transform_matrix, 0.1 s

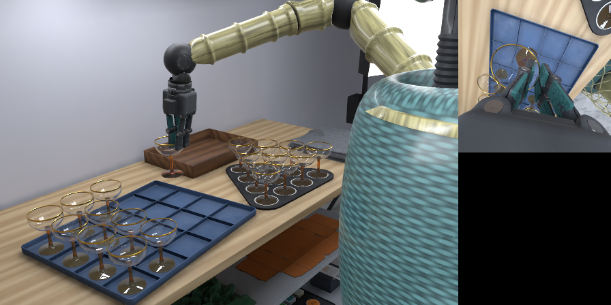R 759 -22 223, 11 2 -99, -98 -15 -11, 12. Camera -215 770 631, 66 -67 -34, -72 -69 -3
matrix: 0.151 -0.983 0.106 0.759 -0.989 -0.150 0.016 -0.022 0.000 -0.107 -0.994 0.223; gripper: 0.012

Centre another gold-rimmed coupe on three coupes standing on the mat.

matrix: 0.150 -0.983 0.106 0.760 -0.989 -0.149 0.017 -0.077 0.000 -0.107 -0.994 0.232; gripper: 0.000
